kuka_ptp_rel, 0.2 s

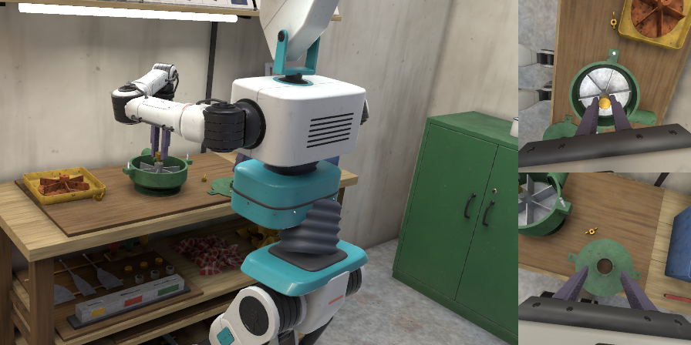R joints 64 56 -71 139 -122 93 75, 384 -195 96, 34 2 -94, 5 -100 0, 77. L joints 85 10 -80 67 -98 97 161, 540 40 127, 0 0 -100, 97 25 0, 26. Torso joints 312. Base. Camera -802 1047 708, 63 -70 -34, -71 -70 12

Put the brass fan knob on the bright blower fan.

R: PTP_REL {A1 -0.01, A2 0.01, A3 0.00, A4 -0.06, A5 0.01, A6 -0.05, A7 -0.06}
L: PTP_REL {A1 -0.03, A2 -0.03, A3 -0.64, A4 -0.09, A5 0.23, A6 -0.54, A7 -12.47}
L: GRIP(0.0)
